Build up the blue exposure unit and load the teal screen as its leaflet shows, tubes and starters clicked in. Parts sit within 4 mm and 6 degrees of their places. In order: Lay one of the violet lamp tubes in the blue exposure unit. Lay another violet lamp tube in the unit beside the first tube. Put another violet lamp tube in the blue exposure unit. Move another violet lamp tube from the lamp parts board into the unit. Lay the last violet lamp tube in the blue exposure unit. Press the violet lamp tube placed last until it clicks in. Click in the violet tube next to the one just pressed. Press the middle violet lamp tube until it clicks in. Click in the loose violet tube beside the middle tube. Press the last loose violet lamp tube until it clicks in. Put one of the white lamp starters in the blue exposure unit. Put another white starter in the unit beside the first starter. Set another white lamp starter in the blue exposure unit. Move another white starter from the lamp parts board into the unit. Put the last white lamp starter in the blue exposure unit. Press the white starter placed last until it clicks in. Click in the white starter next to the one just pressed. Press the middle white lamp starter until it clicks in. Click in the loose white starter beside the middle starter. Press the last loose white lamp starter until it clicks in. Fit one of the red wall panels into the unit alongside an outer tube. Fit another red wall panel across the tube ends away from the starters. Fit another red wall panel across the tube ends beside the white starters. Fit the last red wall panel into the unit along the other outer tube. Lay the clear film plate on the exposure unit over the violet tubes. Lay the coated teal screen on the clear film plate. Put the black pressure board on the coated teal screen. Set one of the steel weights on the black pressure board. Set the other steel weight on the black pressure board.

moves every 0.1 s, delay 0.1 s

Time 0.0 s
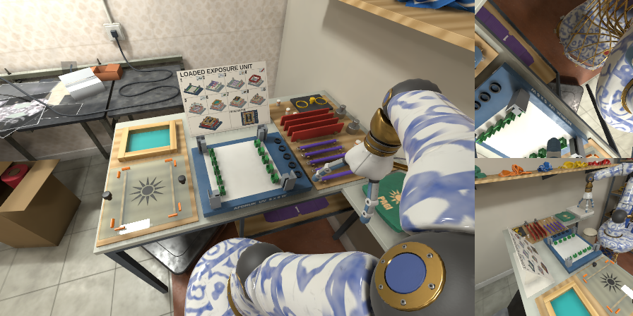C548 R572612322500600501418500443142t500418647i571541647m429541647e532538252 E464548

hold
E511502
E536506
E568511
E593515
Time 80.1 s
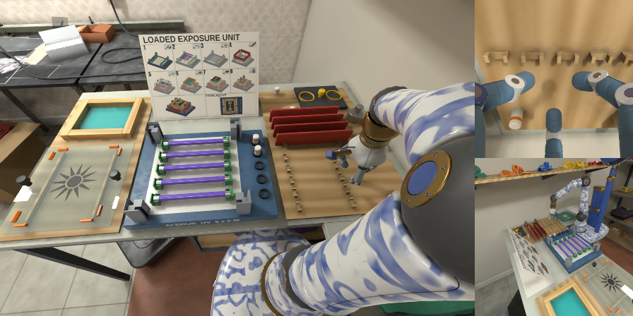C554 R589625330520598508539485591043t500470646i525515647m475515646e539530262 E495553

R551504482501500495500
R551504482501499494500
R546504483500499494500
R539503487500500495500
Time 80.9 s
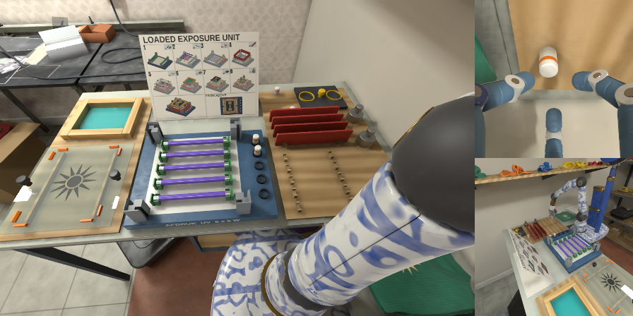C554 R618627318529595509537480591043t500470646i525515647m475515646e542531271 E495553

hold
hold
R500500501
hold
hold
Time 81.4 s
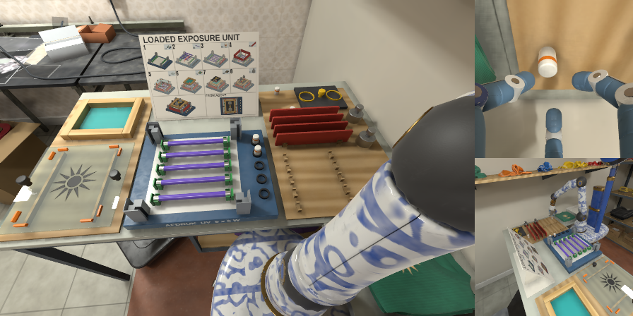C554 R618627319530595509537480591043t500470646i525515647m475515646e542531271 E495553

hold
R498509498t500505500i495497500m504498500
R495517496t500510500i490494500m509495500
R494519495t500511500i490494500m510494500
R495517495t500506500i496498500m505497500
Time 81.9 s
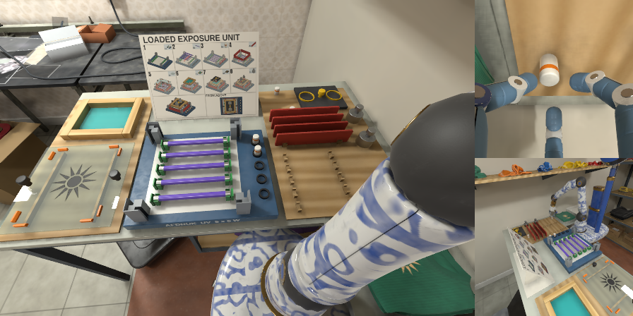C554 R617631318530595509537480591034t500475646i521512647m478513647e542531272 E495553

R498511497500499500500t500512495i485491492m515491492
R499504499t500501500i498499500m502499500
Rt500505498i492495496m507496497
Rt500522487i472484479m527485480
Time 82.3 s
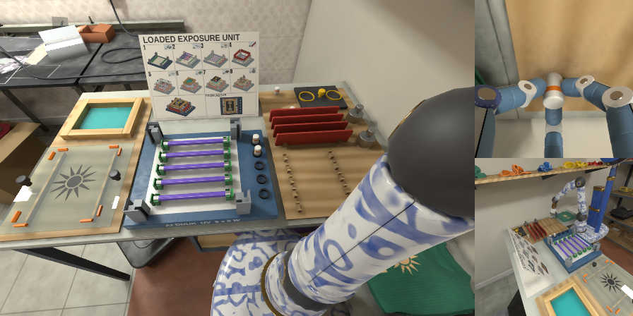C554 R616636317530595510536480591017t500483645i514508646m486508645e543531274 E495553

Rt500536472i458476455m542476456
R499498501t500539469i457475450m543476452
R492487503t500538469m542476452
R483476505i458474449
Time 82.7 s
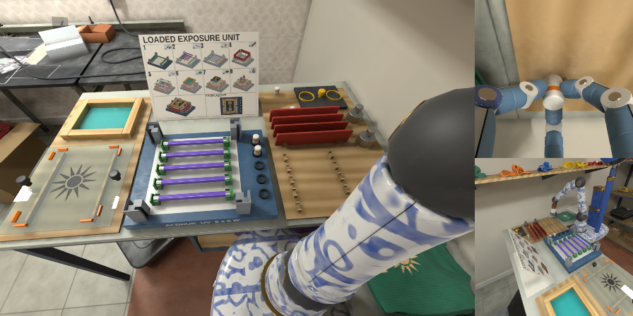C554 R616636317530595509536480591013t500485644i512508645m488507644e542531273 E495553

R470479507m542475452
R458489511
R452495513
R450497513
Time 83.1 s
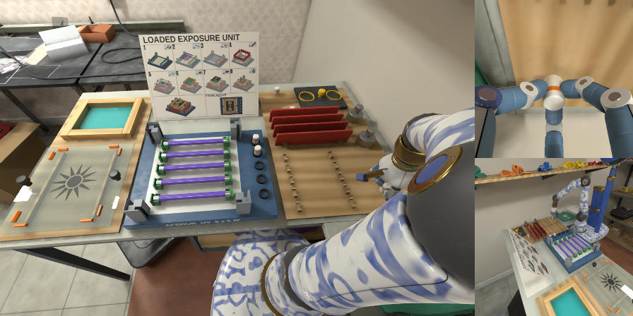C554 R604628321530595510536479591013t500485644i512508645m488507644e540530260 E495553

R450498512
R450499512
R449499513
R450499514
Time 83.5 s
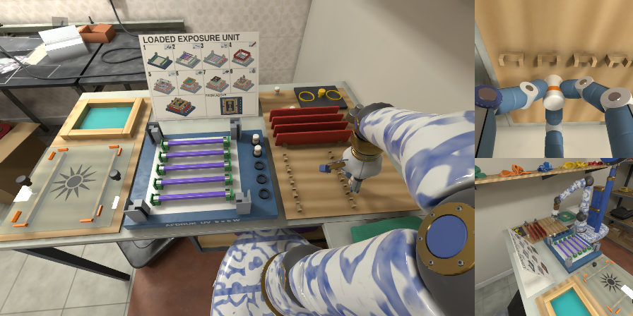C554 R582627327530595510536479591013t500485644i512508645m488507644e538531254 E495553

R451499513499500501500
R450499513
R449499513
R449499513
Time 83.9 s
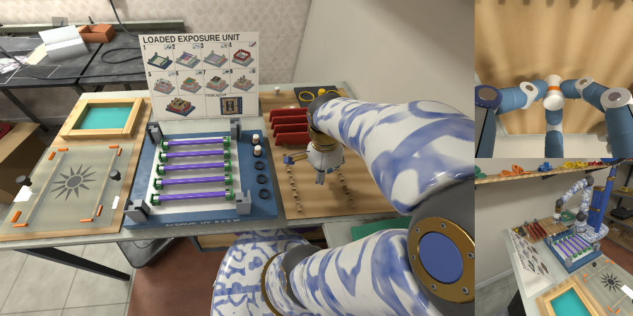C554 R561626333531595510536479591013t500485644i512508645m488507644e537531255 E495553

R450500513
R450500514
R450499514
R451499513
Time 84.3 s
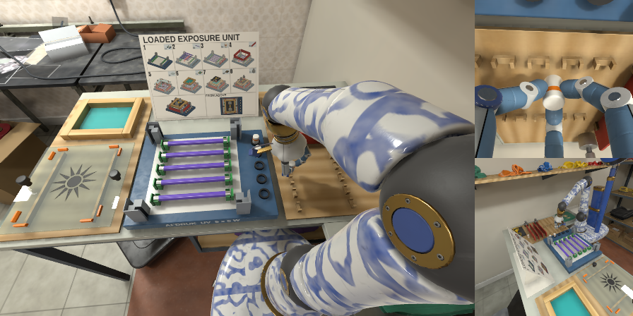C554 R539625339531595510536479591013t500485644i512508645m488507644e535530263 E495553

R457500511
R466500509
R481500505i458473448
hold
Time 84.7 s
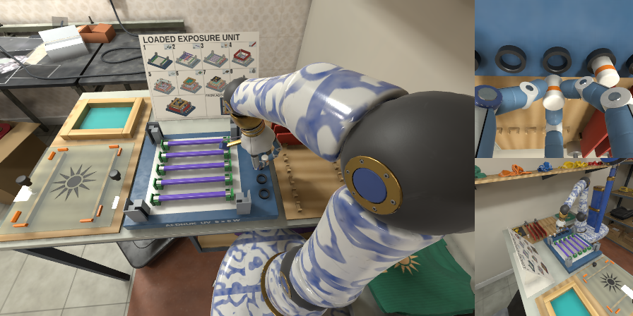C554 R521624345530595510536479591013t500485644i512508645m488507644e531530272 E495553

hold
hold
hold
hold
R500499499
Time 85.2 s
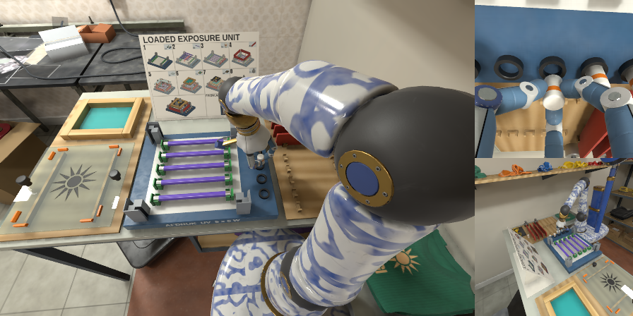C554 R519624345530595510536479591013t500485644i512508645m488507644e531531273 E495553

hold
hold
hold
R501501501498501505500
R501503502496501509500
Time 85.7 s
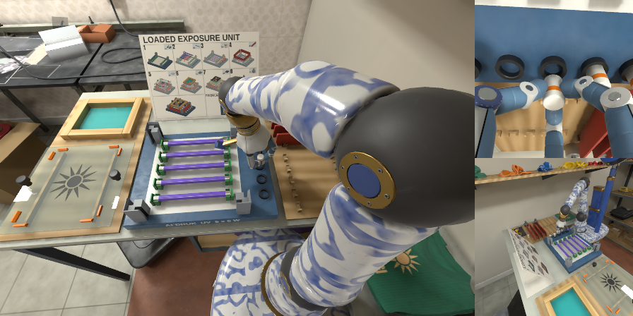C554 R519624345530595510536479591013t500485644i512508645m488507644e531531273 E495553

R502503503496500511500
R502503503497500510500
R501505501498500506500
R500507500
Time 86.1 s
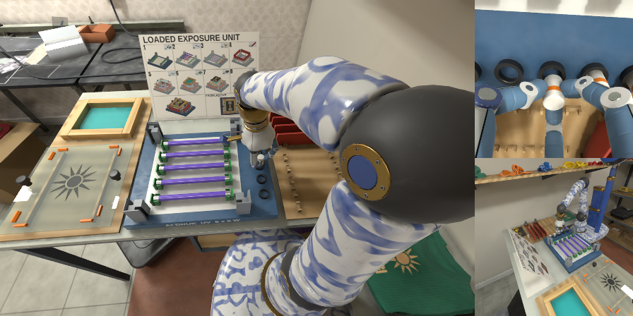C554 R520626345516599505539490591013t500485644i512508645m488507644e532531273 E495553

R500508500
R500507500
R500506501t500538469i459472448m542476453
hold
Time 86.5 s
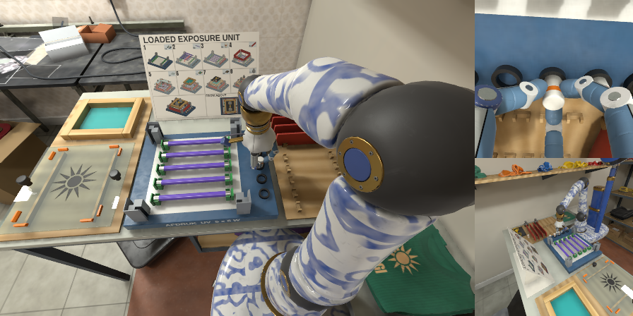C554 R520629345514599504539491592013t500485644i512507645m488507644e532531275 E495553

hold
R501501500t500522487i473482479m525485481
R501500500t500501500i499500500m500499500
Rt500499500i500501500m499500500
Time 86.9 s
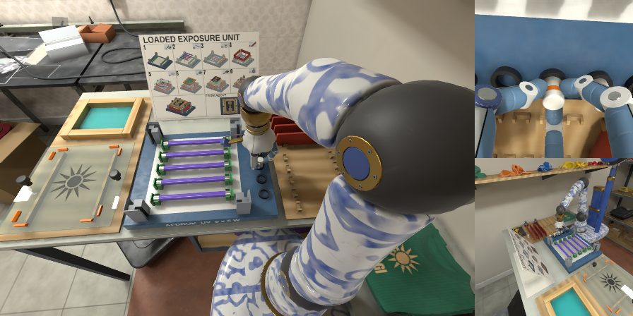C554 R520629345514599504539491592013t500484644i513507645m488507644e532531275 E495553

Rt500499500i500501500m499501500
Rt500499499i501501499
R500500500t500499499m499501499
R500498500t500491500i510506500m491506501
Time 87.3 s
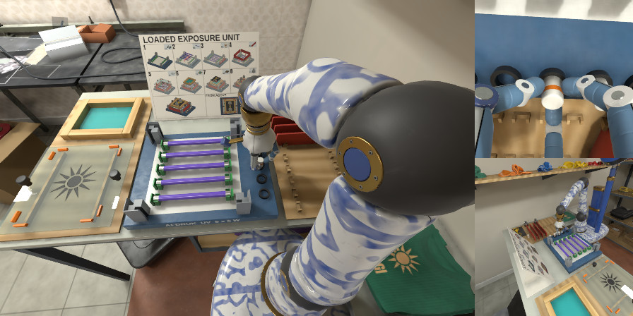C554 R520629345514599504539491592019t500481645i515509645m486508644e532531275 E495553

R500494501t500488501i511507501m488507501
R501483505500501501500t500491502i509505502m491505502
R505474510500502501500t500497501i504502501
R512477523500506501500
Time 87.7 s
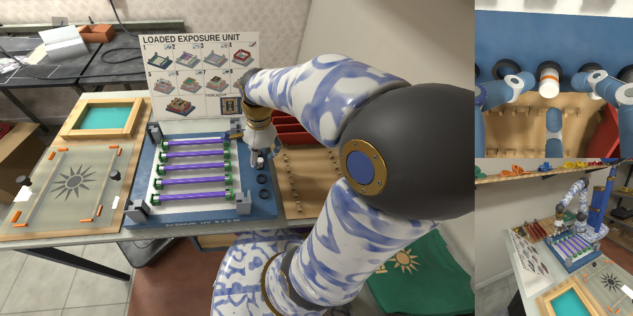C554 R520624347513599504540491591042t500470646i525515646m476514646e532531274 E495553

R519487536500509501500
R522495543500510502500
R523498544500511502500
R523500544500511502500
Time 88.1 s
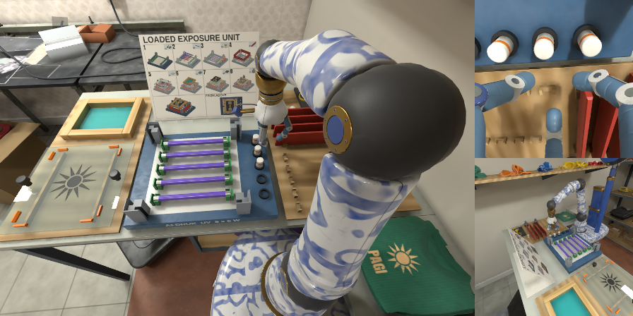C554 R528618362511599502552493585043t500470646i525515646m475515646e532532283 E495553

R524501544501511501500e497514539
R524501544501511501500
R523501544501511502500
R524501544500511502500
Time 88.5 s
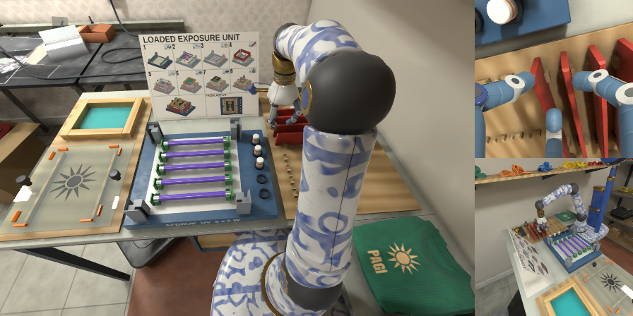C554 R539618381509600499566495575043t500470646i525515646m475515646e531538301 E495553

R524501544500511501500
R524501544501511501500
R525501544501511501500
R525505543500512502500
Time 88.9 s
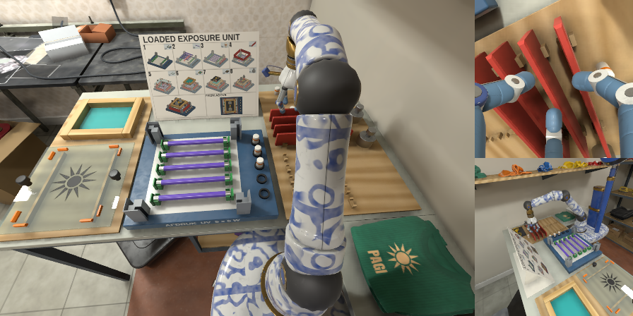C554 R550617400506600498578497563043t500470646i525515646m475515646e535550320 E495553

R524511540500511502500
R518519531500508501500
R510525521501504500500
R504517511
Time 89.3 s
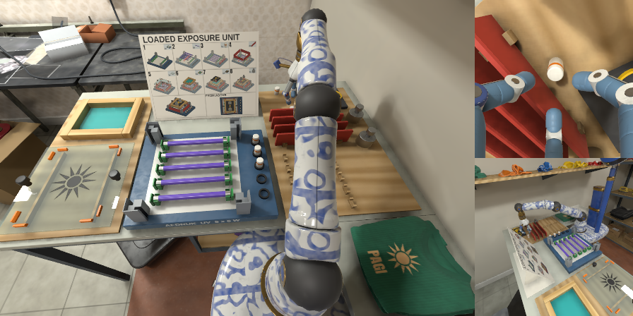C554 R558624415504600496586499552043t500470646i525515646m475515646e543573338 E495553

R501505503
hold
hold
hold
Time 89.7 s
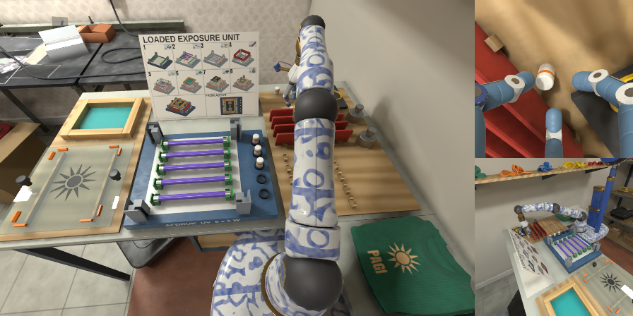C554 R559626417505600497586498551043t500470646i525515646m475515646e543577340 E495553

hold
R498507498500501500500t500505500i496498500m504498500
R497514497t500510500i491495500m509495500
R496516496t500511500i490494500m510494500
R497515496t500506500i495497500m504497500
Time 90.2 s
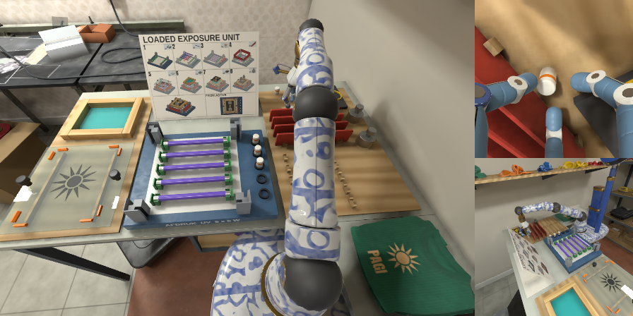C554 R558629416504600497586498551035t500475646i522513646m478513646e543575339 E495553

R498509497t500511495i485491492m515491492
Rt500526484i468481475m532481475
Rt500531480i465480469m536479468
Rt500529481i468482473m534479470
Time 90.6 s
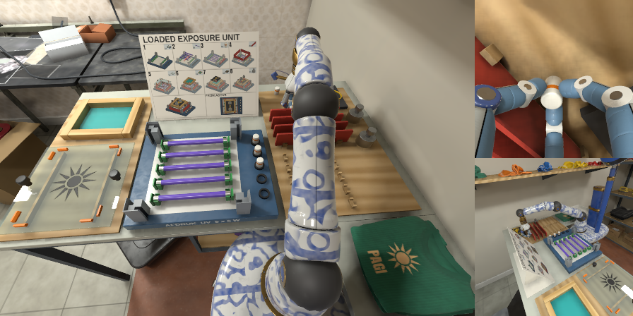C554 R557634415504600497586498551015t500484645i512506643m487508644e541572337 E495553

hold
R500497500
R500483498
R500468495
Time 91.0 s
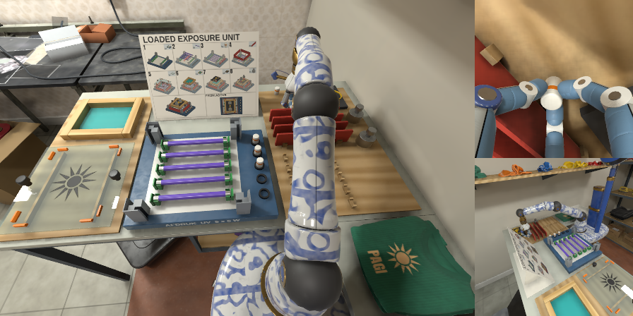C554 R557633415504600497586498551013t500484644i511506643m487509644e541572337 E495553

R497458489499501500500
R493457483499502500500
R486469471499505500500t500532477i465480467m537476464
R479485459499509500500t500535473i462479461m539474457
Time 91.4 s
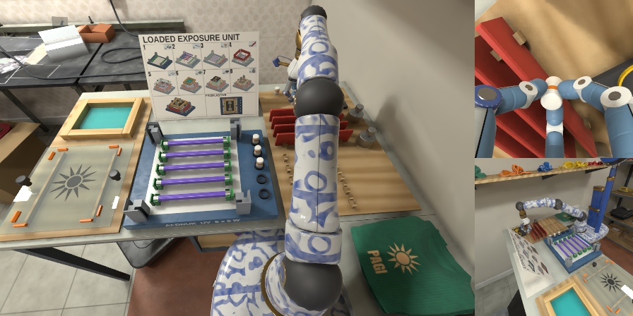C554 R556617410504600497587498549013t500484644i511506643m487509644e541566333 E495553

R477494452499510499500t500537471i461478458m541473454
R478498451499509499500t500538469i460477455m542473451
R478500450499509500500
R478500451499509500500
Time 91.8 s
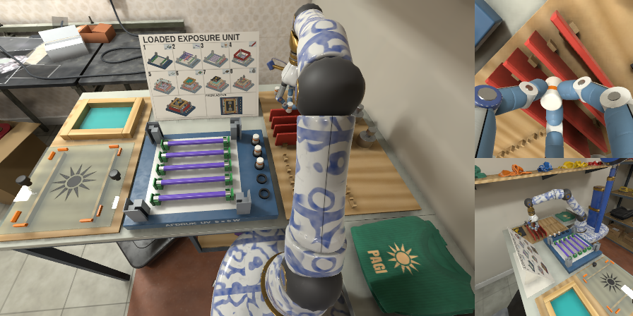C554 R547613391504600496593498537013t500485644i511506643m487509644e533546314 E495553

R479499451499509499500
R479499451499509499500
R479499451499509500500
R478500451499509500500
